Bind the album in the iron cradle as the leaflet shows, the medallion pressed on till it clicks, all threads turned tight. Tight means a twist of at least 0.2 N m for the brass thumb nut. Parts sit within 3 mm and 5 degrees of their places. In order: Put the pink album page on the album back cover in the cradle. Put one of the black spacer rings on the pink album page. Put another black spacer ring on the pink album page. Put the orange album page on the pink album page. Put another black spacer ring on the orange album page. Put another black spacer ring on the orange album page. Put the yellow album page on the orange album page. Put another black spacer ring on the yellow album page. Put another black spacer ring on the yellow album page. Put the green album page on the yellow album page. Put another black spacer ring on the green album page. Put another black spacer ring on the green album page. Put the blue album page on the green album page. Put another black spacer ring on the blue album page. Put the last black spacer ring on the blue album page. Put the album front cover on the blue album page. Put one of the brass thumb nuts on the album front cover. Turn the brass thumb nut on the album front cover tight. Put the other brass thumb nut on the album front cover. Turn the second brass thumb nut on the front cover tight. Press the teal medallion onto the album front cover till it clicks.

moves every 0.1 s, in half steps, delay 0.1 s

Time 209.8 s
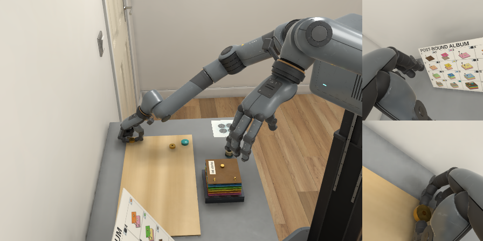C535 R440747568500600500400500505010t518527607i525563609m506544572r487540564e545660578 L536621406501600500578499562096t517513622i529394623m506393625r482393621e637593391

R500480500i499493497m500500497
R500478500t501505498m500500497r500500497
R502484498
Rm500500497r500501497
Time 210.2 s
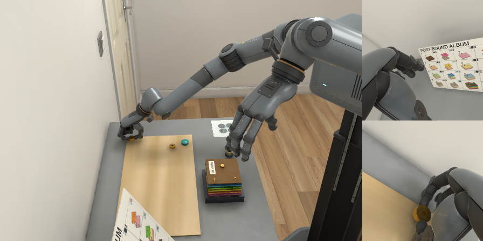C535 R440743568500600500400500505009t517527608i525562609m506544568r487540560e546658581 L536621406501600500578499562096t517513622i529394623m506393625r482393621e637593391

hold
Rm500500497r500501498
R500496500500498500500
R502476500500492500500
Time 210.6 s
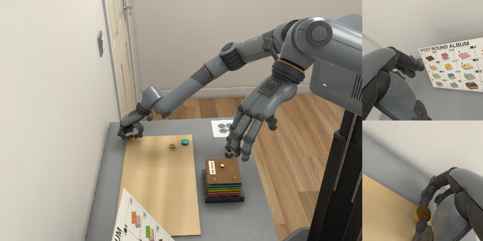C535 R440743568500600500400500505009t517527608i525562609m506544565r487541558e546658582 L536621406501600500578499562096t517513622i529394623m506393625r482393621e637593391

R504450498500484500500m500501498r500501499
R512424490500468500500e502430552
R523412481500456498500
R535418469500448498500
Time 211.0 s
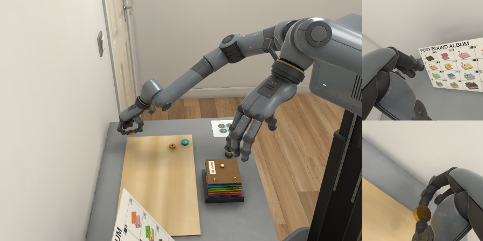C535 R442731567499600500401500487010t517527608i525562609m506545563r487542557e547645592 L535621406501600500578499562096t517513622i529394623m506393625r482393621e637593391

R543432459498446500500
R547448453498446500500
R549462451500446498500
R549474449498446498500
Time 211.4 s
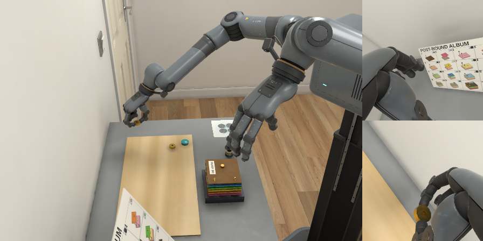C535 R451717558499600500414500449010t517527608i525562609m506545563r486542557e548630597 L536621406501600500578499562096t517513622i529394623m506393625r482393621e637593391

R549482449498444498500
R549490451498444498500
R549494451498446500500
R549498451498446500500
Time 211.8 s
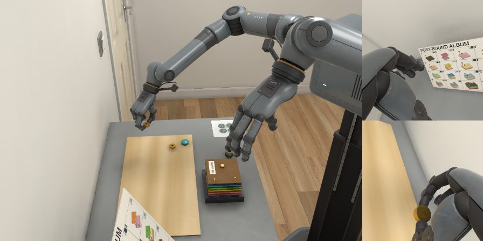C535 R461714547500600500441500419010t517527608i525562609m506545563r486542557e549631598 L536621406501600500578499562096t517513622i529394623m506393625r482393621e637593391

R545498453500446498500
R545498453500446498500
R545500455498446500500
R543498455498446500500
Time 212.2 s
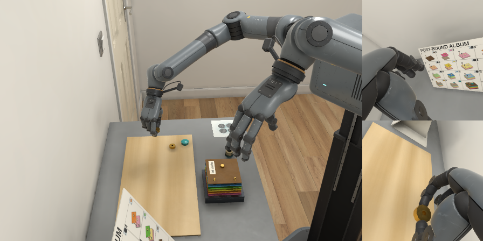C535 R471714536500600500479500402010t517527608i525562609m506545563r486542557e548636596 L536621406501600500578499562096t517513622i529394623m506393625r482393621e637593391

R545498455500446498500e483518478
R545498453500446498500e481514477
R545500455500446500500
R545500455500446500500
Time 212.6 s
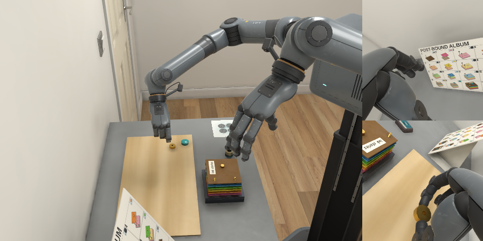C535 R481714526500600500520500402010t517527608i525562609m506545563r486542557e545640592 L536621406501600500578500562096t517513622i529394623m506393625r482393621e637593391

R547498453500448500500
R549498453500448498500
R549498453500446498500
R549500451500446500500
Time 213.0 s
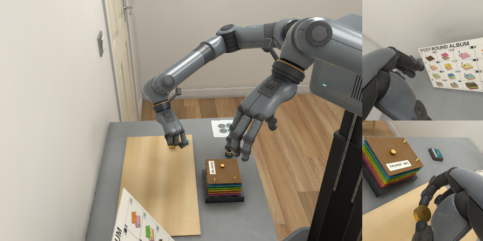C535 R491714516500600500557500418010t517527608i525562609m506545563r486542557e541645585 L536621406501600500578500562096t517513622i529394623m506393625r482393621e637593391

R550500447500448500500
R554498444500448500500
R558498442500448500500
R562498436500448500500e481516451
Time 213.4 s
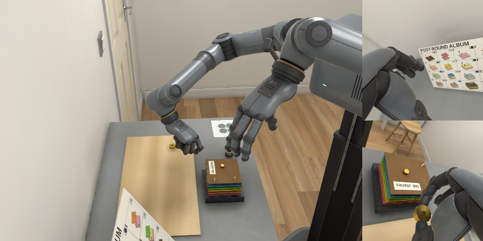C535 R503714504500600500585500447010t517527608i525562609m506545563r486542557e537650576 L536621406501600500578499562096t517513622i529394623m506393625r482393621e637593391

R566500432500448500500e480516445
R568502432500454500500
R564506436500464498500
R541514459500480498500
